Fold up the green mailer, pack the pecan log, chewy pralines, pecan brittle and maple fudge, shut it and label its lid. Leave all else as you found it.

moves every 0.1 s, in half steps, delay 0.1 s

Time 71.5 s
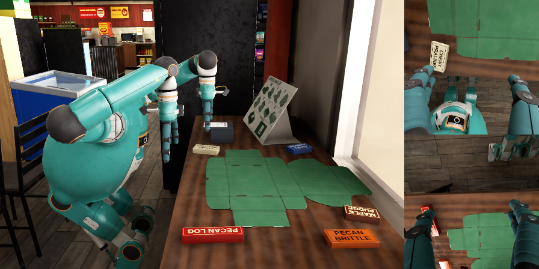C519 R476589471500600499503501600126t500425646i512574647m488574647e421558430 L506591544499600500497500400126t500575645i512426647m488426647e498543617

hold
R500496500 L500496500
R500486500e506500498 L500486500e502498499
R498474501e508492497 L500474500e503490498
R498464501499500498500e508480497 L500464500e501478497
R500454500e507470500 L497452499499500498500e498470497
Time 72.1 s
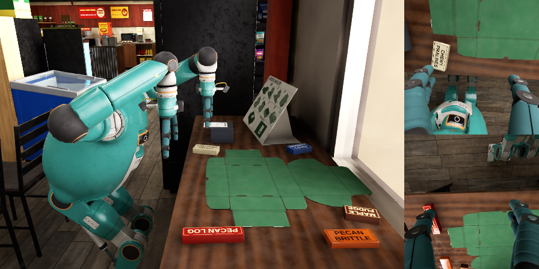C519 R476585471501600499503501600126t500425646i512574647m488574647e422557430 L506586544499600500497500400126t500575645i512426647m488426647e498542617

R499450498e508466502 L498450501e495468496
R498454501e506466501 L500456500e495468496
R500458500e501464502 L500458500e495466496
R500462500e496462501 L498460501502500499500e493464497
R500464500499500498500e496460501 L500464500e493464497
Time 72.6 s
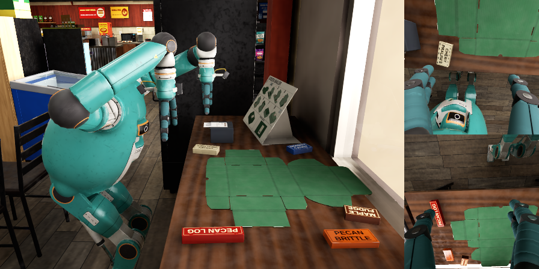C519 R476572470501600499503501600126t500425646i512574647m488574647e423548430 L506573544500600500497500400126t500575645i512426647m488426647e497533616

R500456500e494454502 L499456498e491458497
R498454501e491450501 L499454498e490456499
R497458499500500500500e489448502 L498456501499500498500e488456501
R499452498e488444503 L498454501e486452500
R499454498e486442505 L498454501e482452498
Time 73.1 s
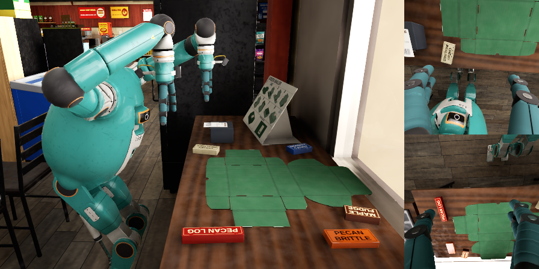C519 R475561471502600499503501600126t500425646i512574647m488574647e421536430 L506561544501600500497500400126t500575645i512426647m488426647e494522616

R498456501e484442506 L500456500e481454496
R498462501499500498500e482444505 L500462500e481458496
R500462500e480442506 L500464500e478460496
R500464500e480436509 L499464498e475460495
R501464497e475430512 L500464500e471460493
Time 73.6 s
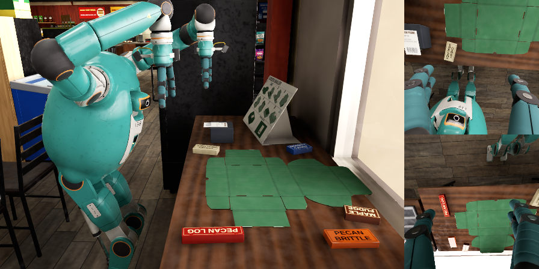C519 R475549471503600499503501600126t500425646i512574647m488574647e417520432 L505550544501600500497500400126t500575645i512426647m488426647e489510615

R502470499501502502500e472420519 L501472502e466464492
R504482499e472418523 L503486501501500502500e466474489
R506496498499500503500e485444520 L506502501501500504500
R505506497e499480510 L507512500
R503506498 L504508499
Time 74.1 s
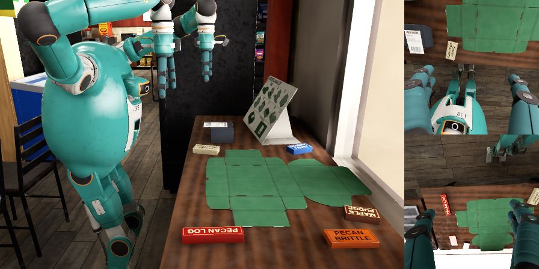C519 R476545471500600499503501600126t500425646i512574647m488574647e411500437 L506546544499600500497500400126t500575645i512426647m488426647e481502612

hold
hold
hold
L500496500500500500500 B500499500
B502496500
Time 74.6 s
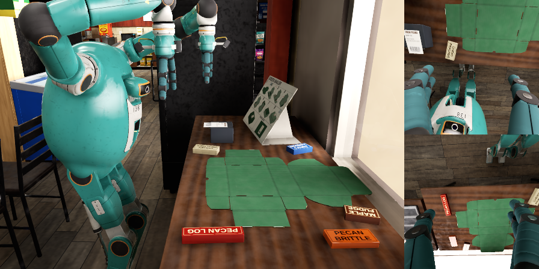C519 R476545471501600499503501600126t500425646i512574647m488574647e412500437 L506546544499600500497500400126t500575645i512426647m488426647e481503613

B505491500
B508485500
B510480501
B511476501
B513473501
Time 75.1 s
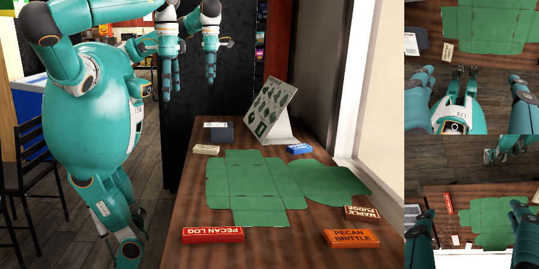C519 R480545463501600499503501600126t500425646i512574647m488574647e414500431 L510546537499600500497500400126t500575645i512426647m488426647e484503606

B515469501
B517466501
B517464501
B518464501
B518463501
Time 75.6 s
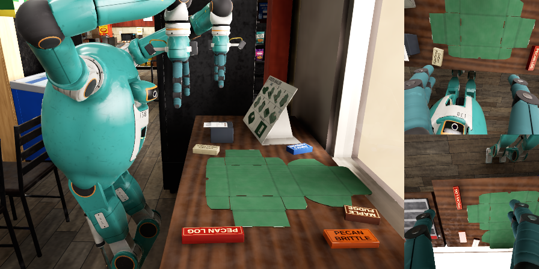C519 R488545446500600499502501600126t500425646i512574647m488574647e423500414 L518546519499600500498500400126t500575645i512426647m488426647e492503590

B518463501
B518464501
B518465501
B516467501
B514470501
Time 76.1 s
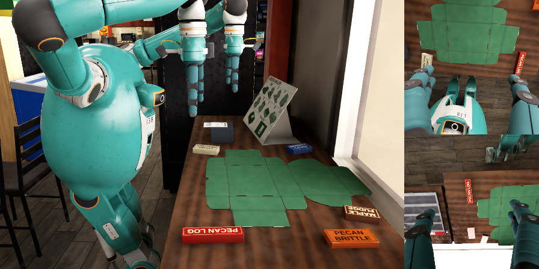C519 R498545426501600499502501600126t500425646i512574647m488574647e432501394 L527546500499600500498500400126t500575645i512426647m488426647e501503570

B513473500
B511477500
B509482501
B507486501
B505491500
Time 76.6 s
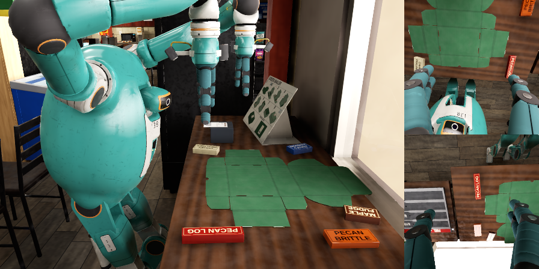C519 R504545413501600499502501600126t500425646i512574647m488574647e439501380 L533546487499600500498500400126t500575645i512426647m488426647e507503556

hold
hold
hold
hold
hold
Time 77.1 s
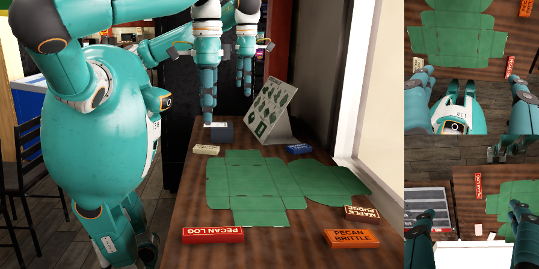C519 R504544412501600499502501600126t500425646i512574647m488574647e440501378 L534546486499600500498500400126t500575645i512426647m488426647e508503554

hold
hold
hold
hold
hold
hold
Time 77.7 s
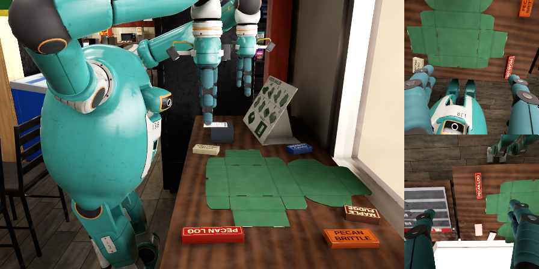C519 R505545412501600499502501600126t500425646i512574647m488574647e440501378 L534546486499600500498500400126t500575645i512426647m488426647e508503554

hold
hold
L500500500
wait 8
R502502499502502499500
R503504498502506499500
R504506495503510498500
R506510494507514496500
R509514492510518493500
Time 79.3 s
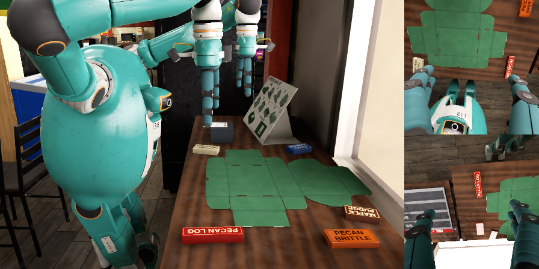C519 R505546411502600501507499600126t500425646i512574647m488574647e440501377 L534546486499600500498500400126t500575645i512426647m488426647e508503554

R510516491513522494500
R514520488514528493500
R515524487517532493500
R518526488519536492500
R520528487522540493500
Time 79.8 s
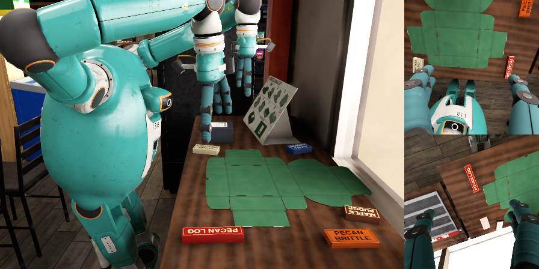C519 R509551409510599513531484594126t500425646i512574647m488574647e436507374 L534546486499600500498500400126t500575645i512426647m488426647e508503554

R522534485524544493500
R524538486529546493500e481550479
R527540487532550493500e481560479
R529542490535552495500e481564482
R530546492538554499500e483562485
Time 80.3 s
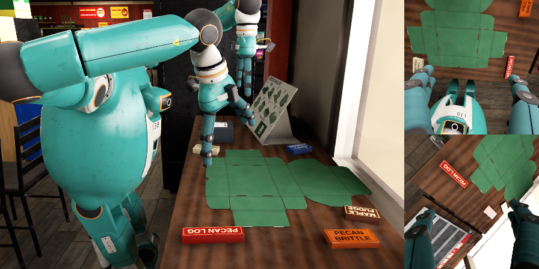C519 R516560406525592531565460565126t500425646i512574647m488574647e432519369 L534546486499600500498500400126t500575645i512426647m488426647e508503554

R532552493542556501500e484572487
R535550498546558500500e483576490
R536558503551558504500e483578497
R538558510553558508500e487582499
R541560518559558509500e491590504
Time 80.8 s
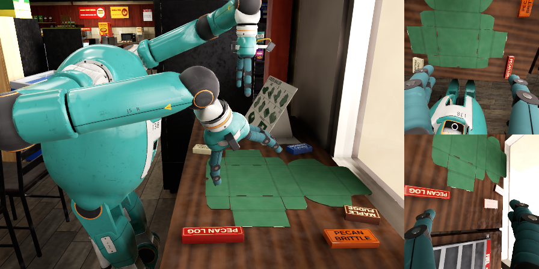C519 R526574407544575549585448503126t500425646i512574647m488574647e427537366 L534546486499600500498500400126t500575645i512426647m488426647e508503554

R541558528563556511500e494588509
R540564534566554516500e498594516
R543566546570552518500e503598522
R546562558572550517500e507596529
R546568572569546516500e513596537
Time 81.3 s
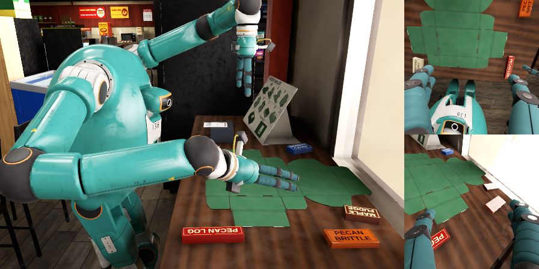C519 R538590417564548560575481436126t500425646i512574647m488574647e427562370 L534546486499600500498500400126t500575645i512426647m488426647e508503554

R546568582552536506500e518588541
R537552576517520489500e520562533
R520536554478504474500
R510516532451492463500
R506500516434486455500e507488493
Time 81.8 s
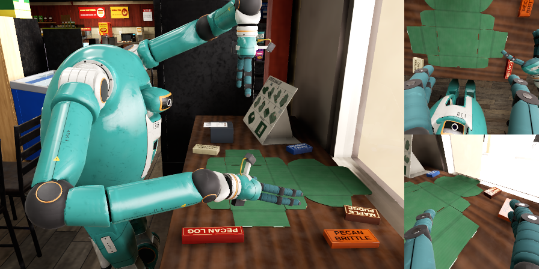C519 R548602435578531555560489421126t500425646i512574647m488574647e431581378 L534546486499600500498500400126t500575645i512426647m488426647e508503554

R503492508426482451500e508480490
R504482507423478446500e508474487
R509468510420476443500e513472487
R510460518420474438500e517470486
R510446525422470434500
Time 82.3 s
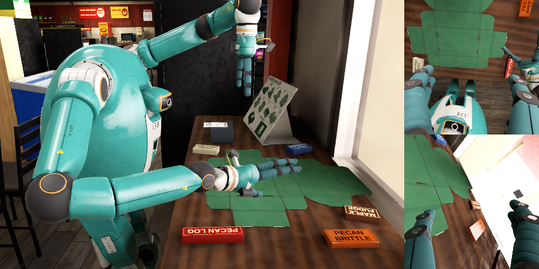C519 R549597438583526549546418466126t500425646i512574647m488574647e434576375 L534546486499600500498500400126t500575645i512426647m488426647e508503554

R506434537423466429500
R501428548425464425500
R493428558426462419500
R483430564430458417500
R473436567430456417500e534460494
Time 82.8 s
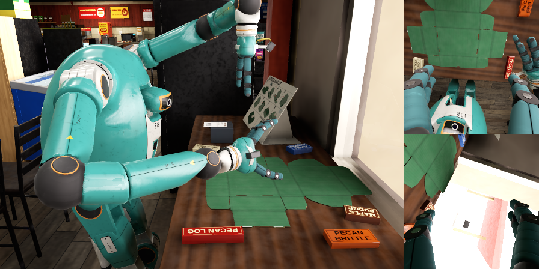C519 R549579451577506563477410536126t500425646i512574647m488574647e441567372 L534546486499600500498500400126t500575645i512426647m488426647e508503554

R461448567430454417500
R451466567431452419500
R445482558435450421500
R441500549437448424500
R441516537439446430500e524464500
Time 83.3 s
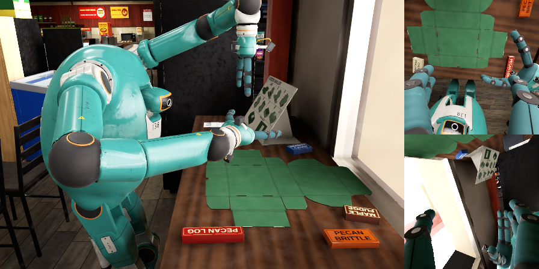C519 R535569468546505589412486546126t500425646i512574647m488574647e449556371 L534546486499600500498500400126t500575645i512426647m488426647e508503554

R441528527440446436500
R442540515442448443500
R445550504445446448500
R451552492447446454500
R461552481449450457500
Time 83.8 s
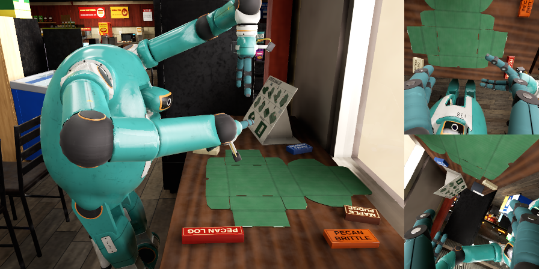C519 R519580473511539592414550489126t500425646i512574647m488574647e455547371 L534546486499600500498500400126t500575645i512426647m488426647e508503554

R465552473450452461500
R471552464452454467500e521470505
R478548457453456474500e521470505
R485540452456460477500e516476506
R493532450457464479500e513478505
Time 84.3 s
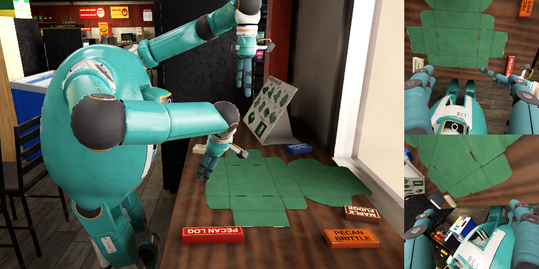C519 R511595463494574567450556434126t500425646i512574647m488574647e460540372 L534546486499600500498500400126t500575645i512426647m488426647e508503554

R497528449461468481500e513480505
R501524448463470484500e513484505
R505518451464474486500e513484505
R508510454467478486500e511484505
R507508457472480490500e507488503
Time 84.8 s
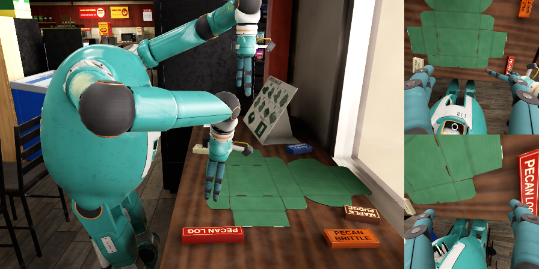C519 R511602449494594535481533408126t500425646i512574647m488574647e463534374 L534546486499600500498500400126t500575645i512426647m488426647e508503554

R509502460476484490500e505488504
R509500467479486490500e504488502
R507502471481490493500e504492502
R509498477485492496500e504492502
R504498485491494497500
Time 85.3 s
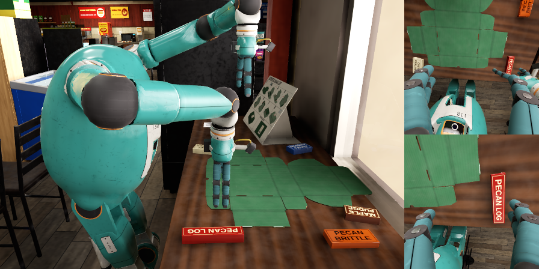C519 R514602439499599515496515401126t500425646i512574647m488574647e465531375 L534546486499600500498500400126t500575645i512426647m488426647e508503554

R502502492494496499500
R501500494497498499500
hold
hold
hold
R501506512t500508500i500492500m500492500 L511538519t500492500i500508500m500509500
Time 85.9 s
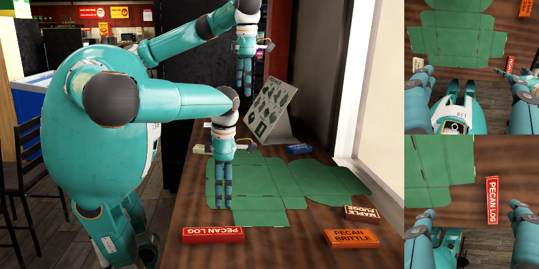C519 R514602437500599511499511401126t500425646i512574647m488574647e465531375 L534546486499600500498500400126t500575645i512426647m488426647e508503554

R501512523t500512500i500488500m500488500 L520578540t500492502i500503501m500503501
R501514531t500511500i500489500m500489500 L527596551t500484505i500512504m500512504
R501512531t500509499i500490499m500490499 L529590553t500498499i500504499m500503499
R501512526t500507500i500489500m500489500 L526588553i500502499m500502499
R501512526t500506500i500489500m500489500 L525590551t500504497i500498498
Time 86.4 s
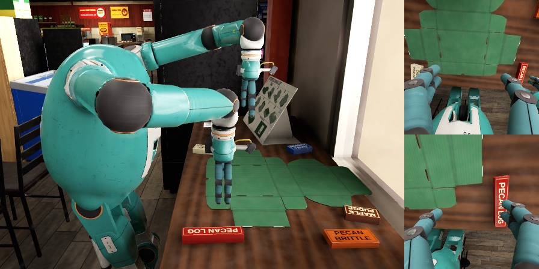C519 R514605443500599511499511401102t500439646i512558647m488558647e469534377 L540566497499600500499500400110t500564648i512437648m488436648e512512565

R500512529t500506500i500488500m500488500 L526590553t500499499i500501499m500501499
R500512529t500507500i500489497m500489497 L527590554t500488503i500510502m500510502
R500512529t500507500i500489493m500489493 L526588553t500498500i500501500m500502500
R502510528499500498500t500508499i500487486m500487486 L525590551t500490501i500507501m500507501
R502510528t500508498i500489487m500489487 L525590548499500498500t500480500i500514501m500514501
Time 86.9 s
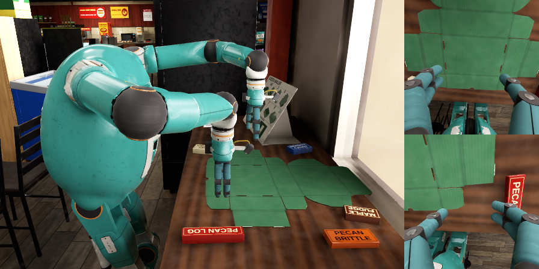C519 R514608451500599511498511401074t500449646i512540642m488540642e475538380 L546591511499600500498500400103t500560647i512439648m488440648e514526577

R500510529t500509494i500496493m500496493 L523594545t500499500i500501500m500501500
R500512529t500509490i500498496m500498496 L518598534t500511498i500493498m500493498
R501512526t500511487 L511598519
R502518521t500510494i500498499m500498499 L506590508
R501524512t500511500i500492497m500492497 L501570502
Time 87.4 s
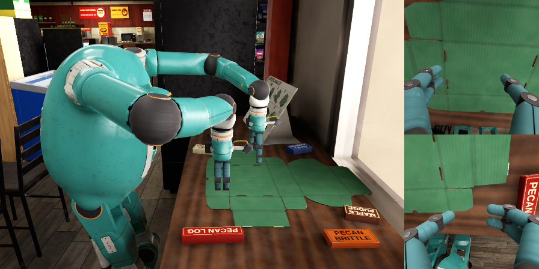C519 R515611458501599510498510401049t500465634i512531631m488531631e481542384 L551617520499600499499499400106t500563646i512439647m488439647e514540583

R498528508t500497503i500500499m500500499 L499540498
R500528507t500499496i500502500m500501500
R499528510t500497495i500504501m500504501
R500530507498500501500t500500496
R500528507t500500498
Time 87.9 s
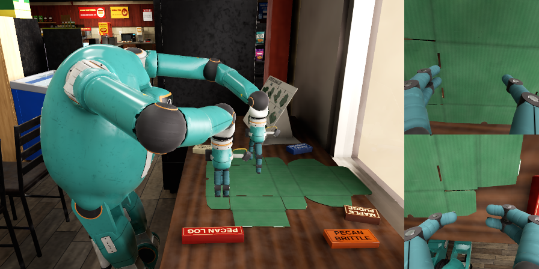C519 R514619461500599510498510401046t500468631i512531630m488530630e483547387 L551624520500600499498499400109t500564646i512438646m488438646e513545581

R501524504e506508506 L501500502
R499522503
R500520500 L500500500
R500520500
R500520500
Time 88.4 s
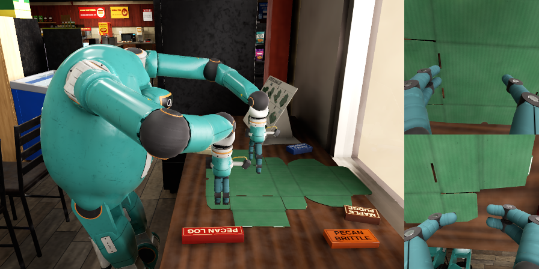C519 R515625461500600510498510401046t500468630i512531630m488531630e484550388 L551624520500600499499499400109t500564646i512437646m488438646e513545582

R499520498
R501518497
R500512500
hold
hold
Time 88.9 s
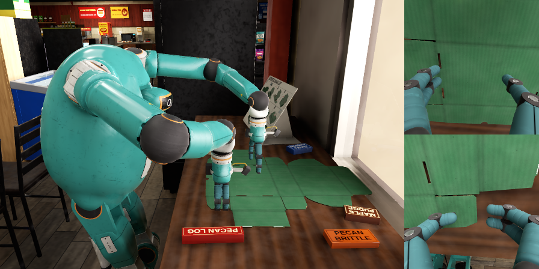C519 R514629461500600510498510401046t500468630i512531630m488531630e484553389 L551624520500600499499499400109t500564646i512437646m488438646e513545582

hold
L502514499
L504538495
L503544493
L502530496
L502516499
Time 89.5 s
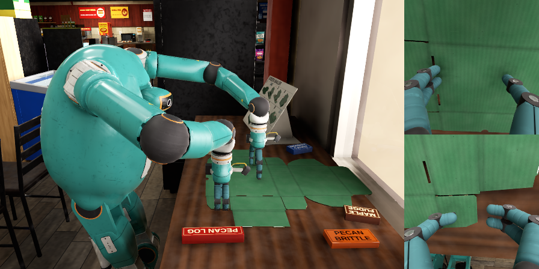C519 R514629461500600510498510401046t500468630i512531630m488531630e484553389 L551630519499600500499500400109t500564646i512437646m488438646e513549579

L500516500
L499522503
L499528503
L499530503i500501501m500501501
Lt500501500
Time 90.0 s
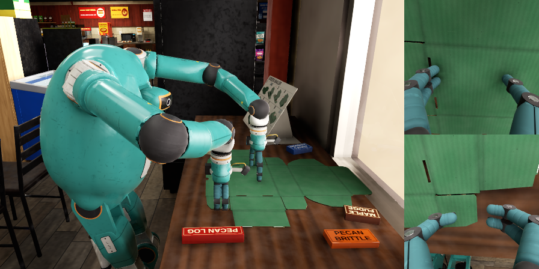C519 R514629461500599510498510401046t500468630i512531630m488531630e484553389 L552631518500600500499500400110t500563645i512436646m488436646e513549578

Lm500502502
Li500503501m500503502
Lt500502500
R505506504 L499532506i500504502m500504502
R506522513 L499534506t500502501
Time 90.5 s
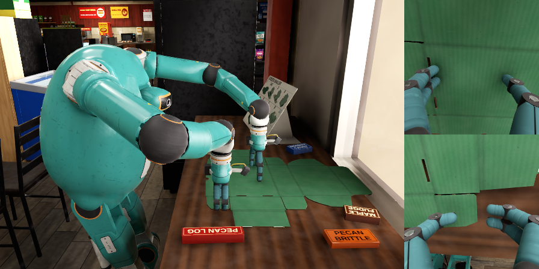C519 R514630462500599510498510401046t500468630i512531630m488531630e484553389 L552631518500600500499500400111t500563645i512435646m488435646e513550578

R506528516 Lt500503501i500504502m500504502
R505520511
R506510508 L501534504i500504501m500505502
R505506511i500500501m500500501 Lt500501500i500503501m500503501
R506506516 Lt500495501i500505501m500506501
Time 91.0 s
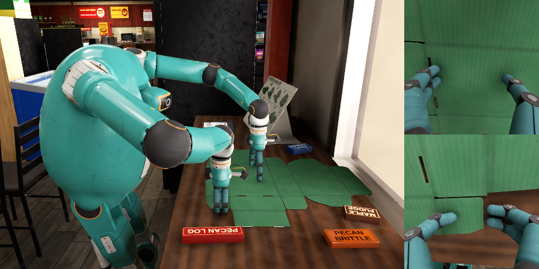C519 R514634464500600509498509400047t500468630i512531629m488531629e486557392 L552631518500600500499500400110t500564646i512436647m488436647e513550578

R504506517 Lt500489502i500509502m500510502
R505506514i500500502m500500502 Lt500487502i500511502m500512502
Rm500499502 Lt500489502i500510502m500511502
Ri500498502m500498502 Lt500491501i500509502m500510502
Lt500493501i500508502m500508502
Rm500497502 Lt500494501i500507502m500507502
R503502508i500497502 Lt500497501i500505501m500506501
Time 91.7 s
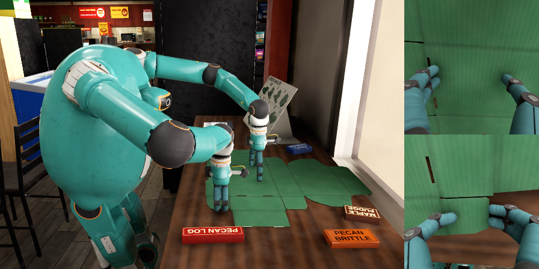C519 R514634466500600509498509400048t500468629i512533630m488533630e487558393 L552631518500600500499500400110t500563646i512435646m488435646e513550578

R504492509504500499500m500496502 Lt500498501m500505501
R502484511i500496501 Li500504501
R504476509507500500500i500495500m500494500 L499532506t500499500m500504501
R503468512510500501500i500494499
R503462515510500501500i500493498m500492498 Li500503501m500503501
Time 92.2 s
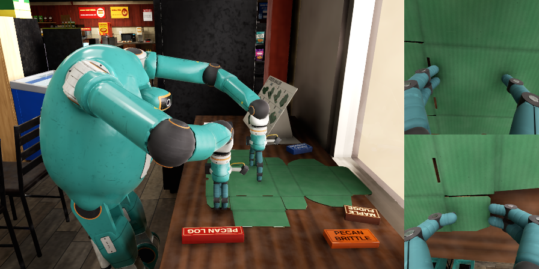C519 R514631467501599511498511401050t500468630i512534633m488535633e487556393 L552631518500600499499499400111t500563645i512435646m488435646e513550579

R503458522512498499500i500493497m500492497 Lt500500501
R505458528512498499500i500492497m500491497 L499534506
R505476518513500498500i500492497m500491497 L499536506
R503508491514500500500m500491497
R504534471513500501500i500494498
